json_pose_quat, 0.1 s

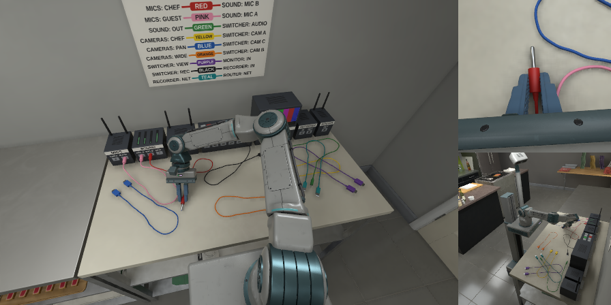R 438 236 16, -56 11 -82, 19 98 0, 13. Base. Camera 1 135 737, 66 -13 -74, -20 -98 0
{"arm": {"position": [0.438, 0.236, 0.016], "rotation": [0.298, -0.092, -0.950, -0.028], "gripper": 0.013}, "base": [0.000, 0.000, 0.000]}

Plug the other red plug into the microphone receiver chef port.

{"arm": {"position": [0.440, 0.235, 0.015], "rotation": [0.298, -0.092, -0.950, -0.029], "gripper": 0.000}}
